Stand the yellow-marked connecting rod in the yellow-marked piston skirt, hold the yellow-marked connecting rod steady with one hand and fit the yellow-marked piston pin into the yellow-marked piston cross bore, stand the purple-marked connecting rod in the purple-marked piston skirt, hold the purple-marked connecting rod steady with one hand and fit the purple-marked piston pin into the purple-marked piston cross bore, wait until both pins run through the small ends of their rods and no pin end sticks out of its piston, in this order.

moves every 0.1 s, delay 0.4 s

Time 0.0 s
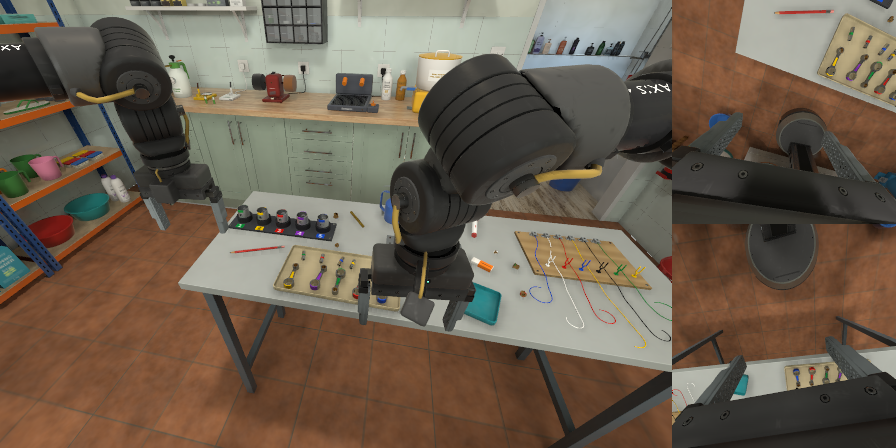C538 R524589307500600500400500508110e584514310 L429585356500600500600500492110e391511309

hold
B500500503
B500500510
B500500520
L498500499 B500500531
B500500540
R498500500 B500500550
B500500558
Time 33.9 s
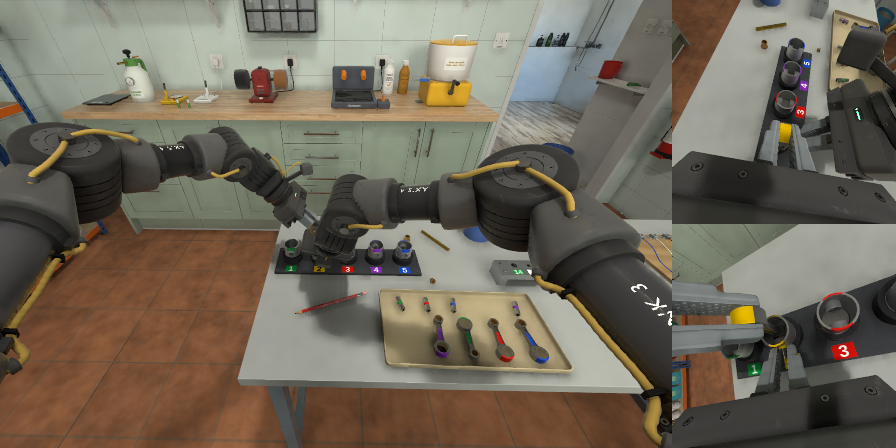C538 R488626378479582553597526497011e555544320 L490610385565576499498500400014e415540328

hold
hold
R500500498
R500500496
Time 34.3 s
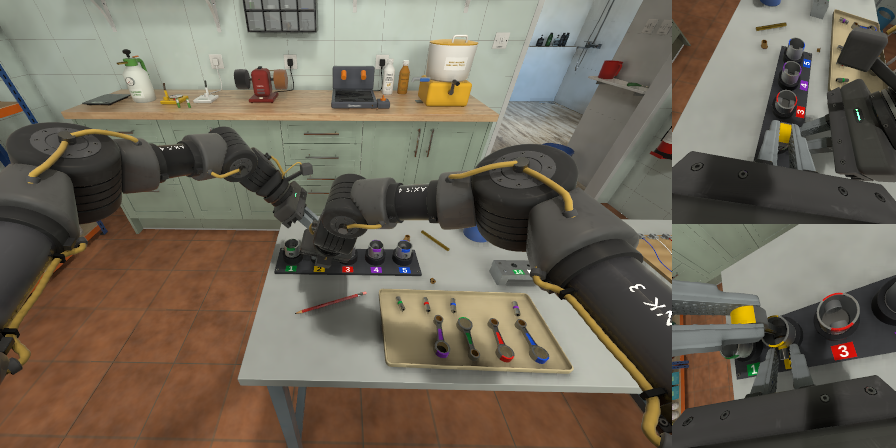C538 R488626378480582553597525497018e554544320 L490610385565576499498500400014e415540328

R501499494
R500499494
R500500494
R500500494
R501500494501500499500
R503500495504500495500
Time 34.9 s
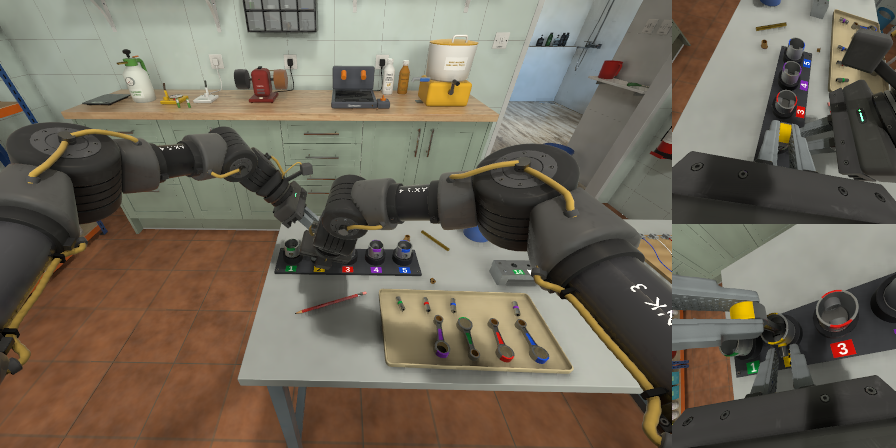C538 R488626377480582553597525498018e555544320 L490610385565576498498500400014e415540328

R505502495507501490500e480493497
R506502497509501486500
R506502498509501485500
R506502499508501487500
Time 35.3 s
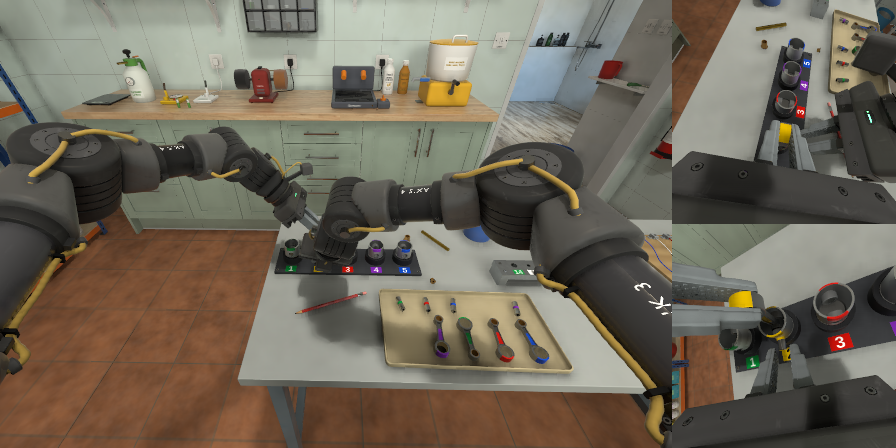C538 R488626375480582554597525498018e555543320 L490610385565576499498500400014e415540328

R505501500507500490500e483505497
R503500501504500494500e492507499
R501500502e499509501
R501500504
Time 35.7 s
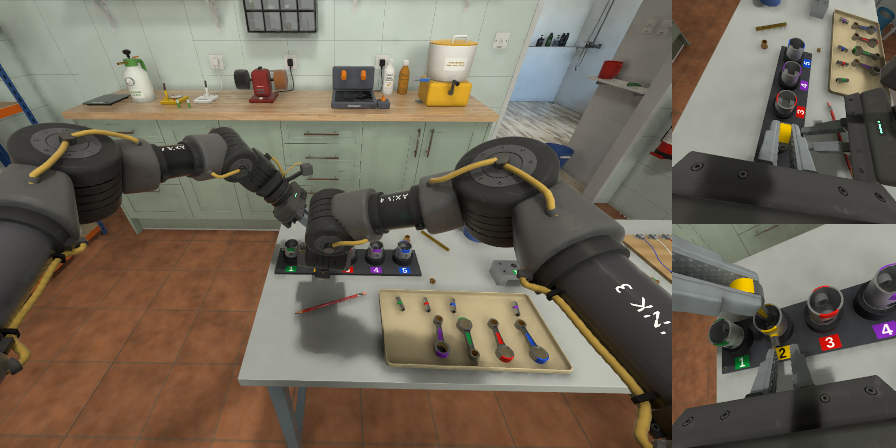C538 R490627374494578562600509499018e547542319 L490611385565576499498500400014e415541328

R501501505
R501500506
R500500506
R500500506
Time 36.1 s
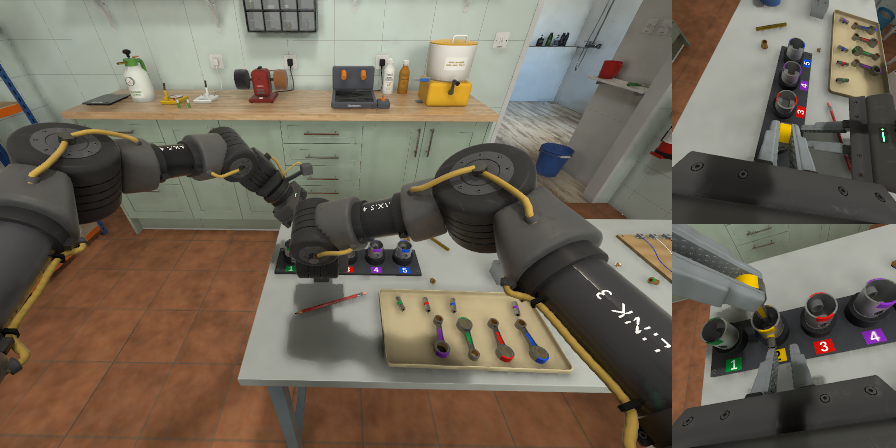C538 R491627374501574567600500499018e542543318 L490610385565576499498500400014e415540328

R500500506
R500500506
R500500506
R500500505
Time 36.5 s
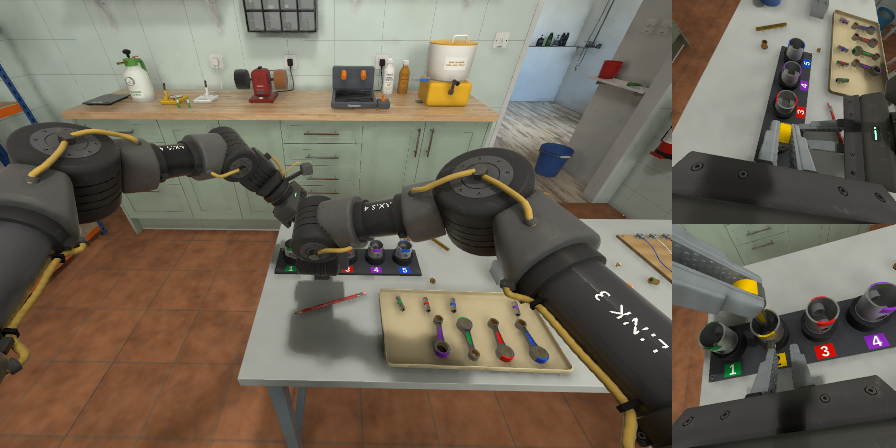C538 R492627376501574567600500499018e543544318 L490610385565576499498500400014e415540328

R500500504
hold
hold
hold
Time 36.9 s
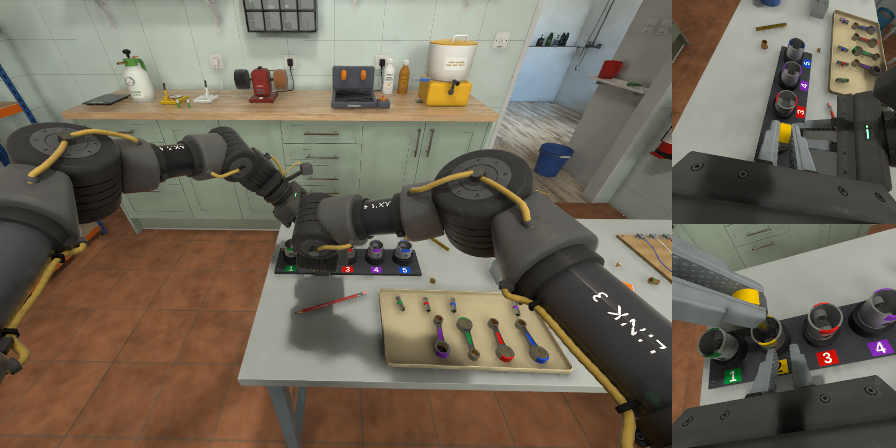C538 R492627378501574567600500499018e543545318 L490610385565576499498500400014e415540328

R501499498
R501499493 L500500500500500501514
R503497482499498497500 L500500500500500501512
R506496473497494494500
R513493471494487488500
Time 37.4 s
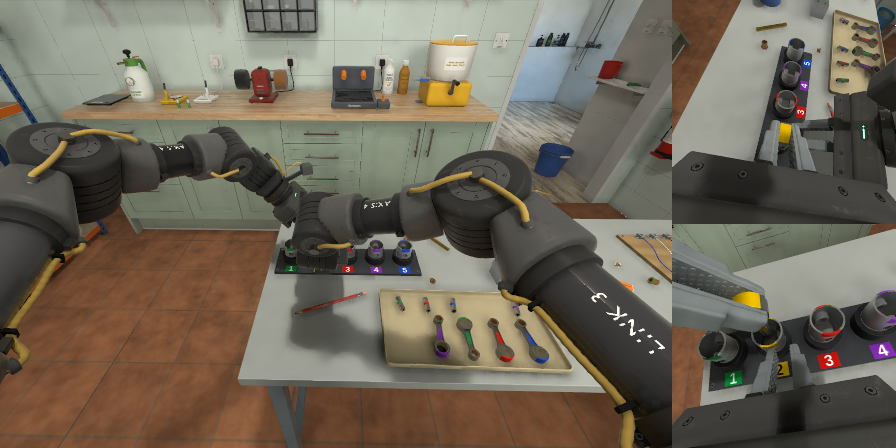C538 R491627379501574567600500499018e542545318 L490610385565576499498500400014e415540328

R519492473491480483500
R523489477489475479500 L500499500
R526488479488472478511 L499497500
R527486480487470479500 L495490500
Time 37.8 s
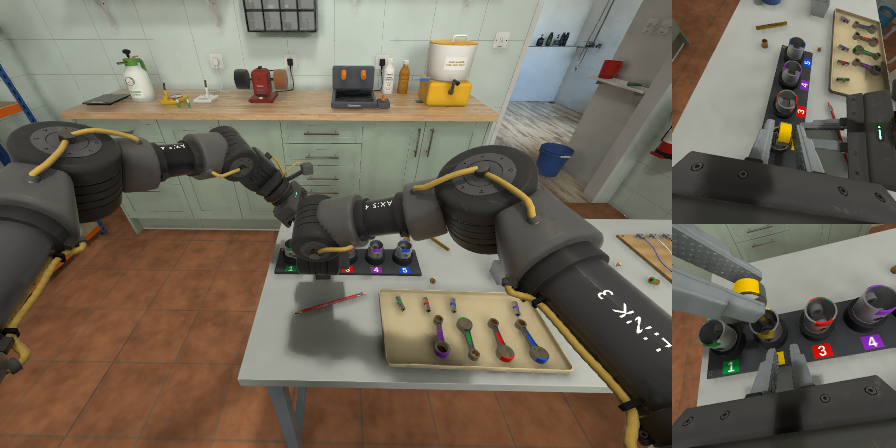C538 R493626373501575566600496502018e544543318 L490610385564577499498500400026e415540328

R527484480486469479500 L492482500
R526484480486469481500 L492474500
R526486480487469482500e519473493 L497471499
R526489480488468484500e519475492 L513477499
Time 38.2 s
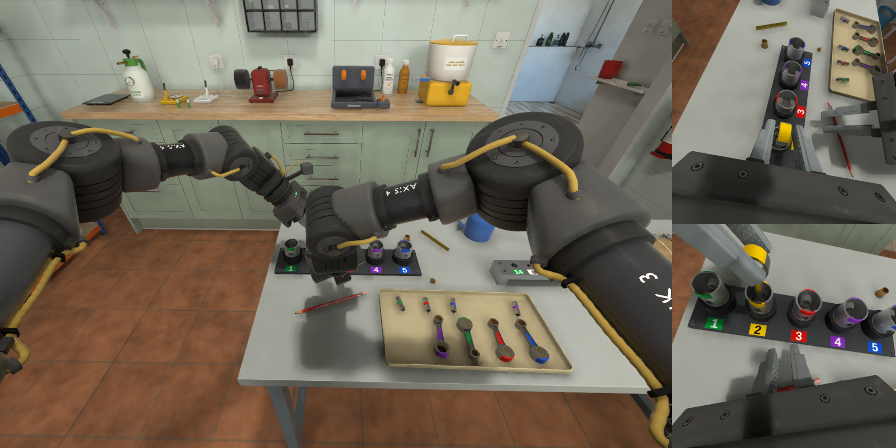C538 R499623365502582558593477529018e550533318 L490610385564577499498500400026e415540328

R526491480489467485500 L531487498
R527494481491467486500 L547499498500499500500
R527495483494467486500 L553505498
R526497483496467487500 L549510498
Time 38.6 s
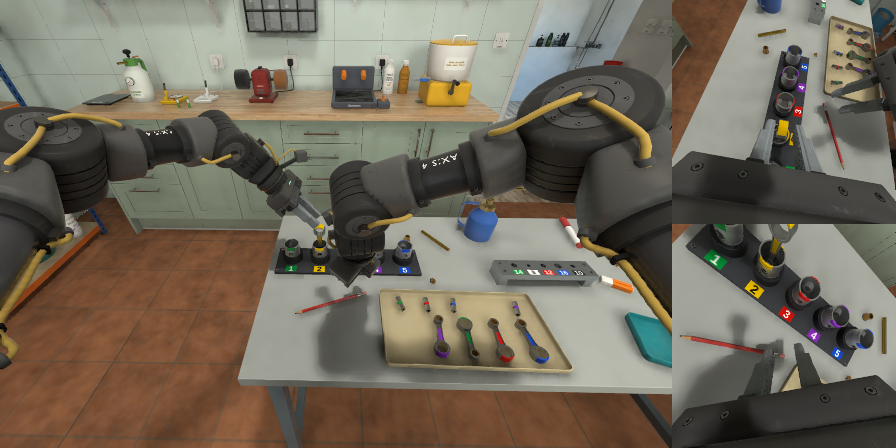C538 R511617356505590543559463572029e559523316 L487601385564577499498500400026e413535327

R525497483497466488500 L540510498
R525499483497466488500 L525508499
R526501483498466488500 L513505499
R525505483498466488500 L504501500
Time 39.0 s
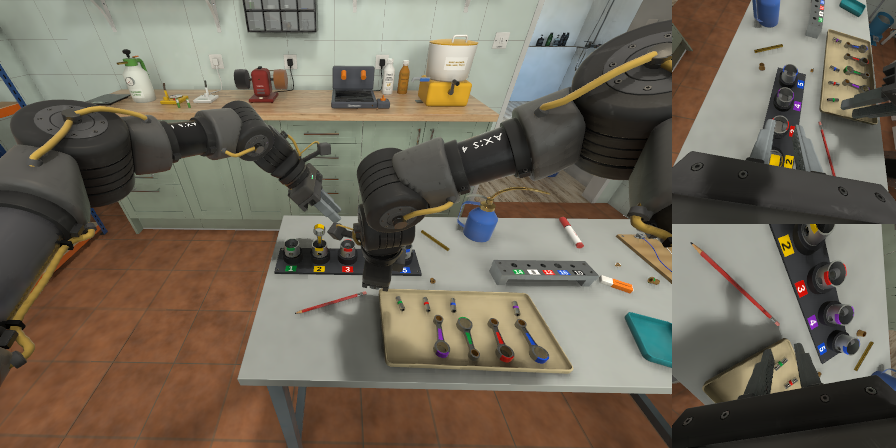C538 R521614349506594534514465593029e567515313 L502599385564577499499500400026e423535329

R525507483498466488500e517495495
R526509483497466487500
R526509483497467487500
R525510482497467488500e524508498
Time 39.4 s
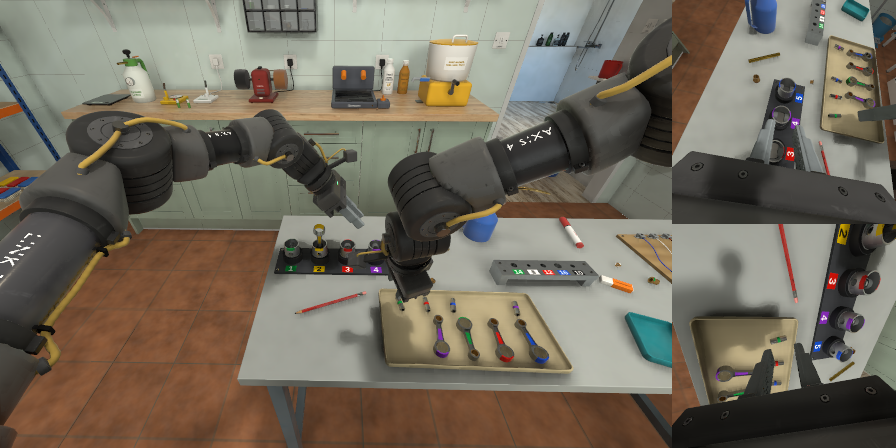C538 R530613343506594534471469591029e575511310 L514602384564577499499500400026e432538330

R525509483498467488500e529513499
R524506484498469489500
R521503487498473490500
R514502490499481493500
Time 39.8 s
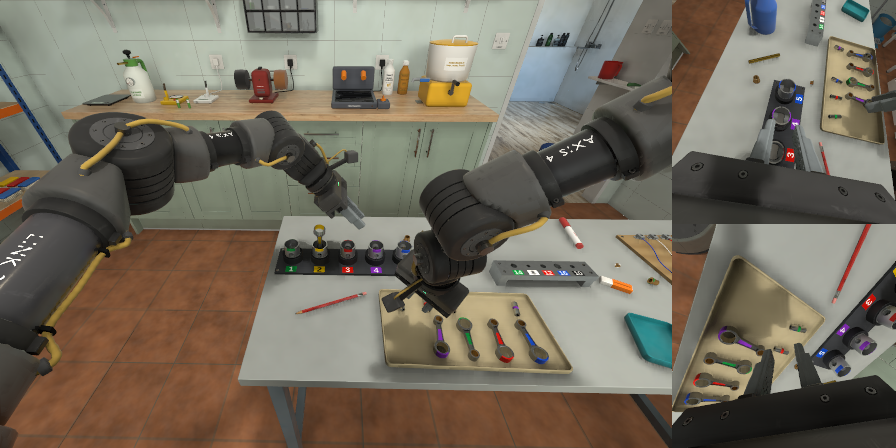C538 R542617336506594534425482564029e582510308 L514603384564577499499500400026e433538330

R507501494499489496500
hold
hold
R500500500
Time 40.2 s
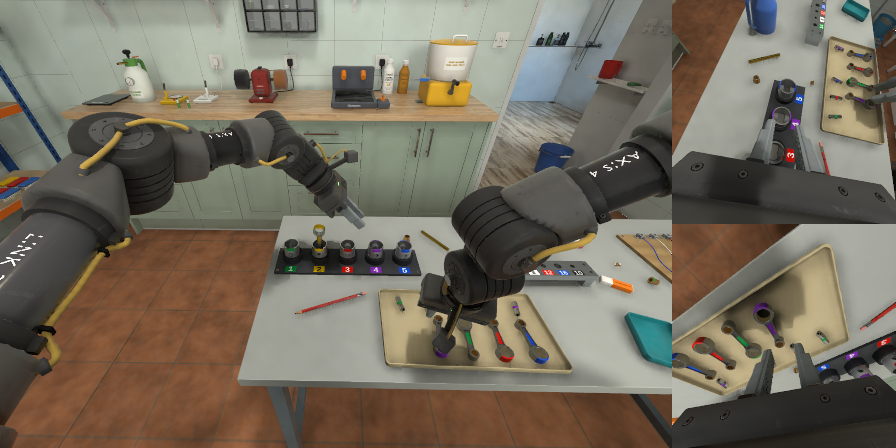C538 R551619330506594534404496527029e592513307 L514602384564577499499500400026e432538330

hold
hold
R500501500500500500493
R500503500
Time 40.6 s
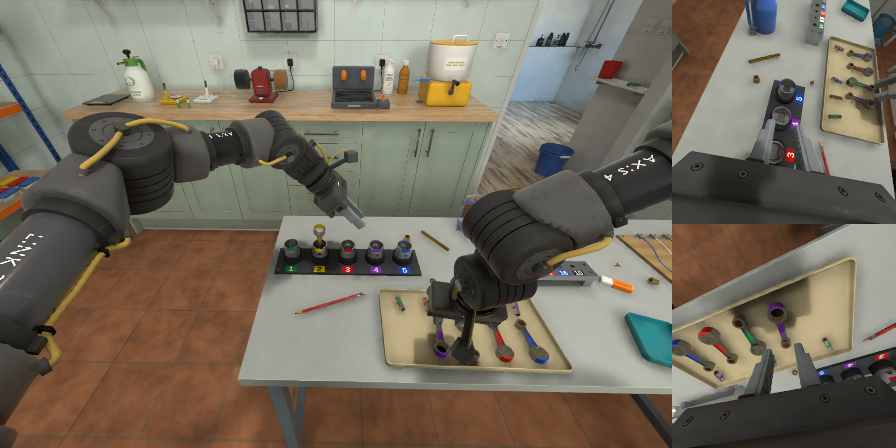C538 R553620328506594533402500518029e595514306 L514602384564577499499500400026e433538330

R500508500
R500514500
R500520500e498521509
R500524500e501530511
R500523500e502530510
R500520500
